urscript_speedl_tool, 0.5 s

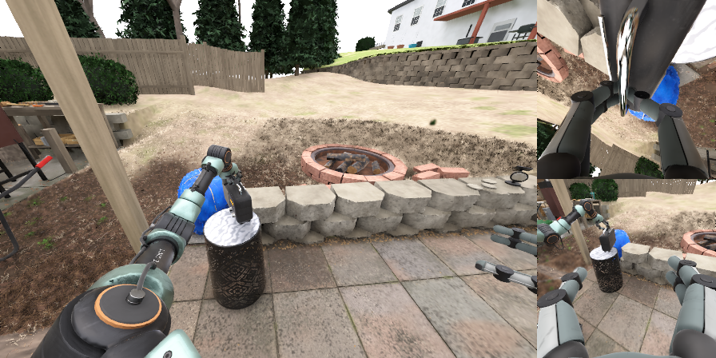R 426 275 230, -55 21 81, 83 0 56, 113, tips 0 -65 146, 12 64 147, -12 65 147. L -170 432 774, 6 81 58, -84 36 -41, 1, tips 0 7 144, 12 -7 146, -12 -16 146. Head 40 28. Camera 1107, 0 47 88, 100 0 0

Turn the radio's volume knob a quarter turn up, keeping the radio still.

speedl(in_tool([0.000, 0.000, 0.000, 0.00, 0.00, 0.00]), a=5) # right
rq_move(26) # right
set_thumb([0.000, 0.000, 0.000]) # right
set_index([0.000, 0.000, 0.000]) # right
set_middle([0.000, 0.000, 0.000]) # right
speedl(in_tool([0.042, 0.075, -0.057, -0.29, -0.24, -0.53]), a=5) # left
rq_move(255) # left
set_thumb([0.000, 0.000, 0.000]) # left
set_index([0.000, 0.000, 0.000]) # left
set_middle([0.000, 0.000, 0.000]) # left
set_head([0.00, 0.00])
